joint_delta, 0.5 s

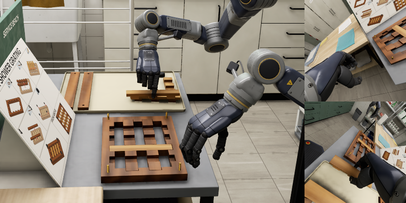R joints 72 48 -76 96 82 -89 -64, 410 -230 953, 0 0 -100, 15 99 0, 16, tips 15 25 124, 15 67 125, 6 45 63, -10 43 56, -22 42 51. L joints -94 -46 105 122 43 -87 17, 418 308 1025, 0 0 -100, -100 0 0, 41, tips 15 -19 124, 21 -75 125, 4 -75 125, -12 -75 122, -27 -78 109. Torso joints 657. Base. Camera 733 1140 1545, -21 -89 -41, -98 22 2

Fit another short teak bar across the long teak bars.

R272520521452449603644485t500509498i501492498m500499500r500500500l501499501 L501500500501500500500501t500500500i500500500m500500500r500500500l500500500 B500500500
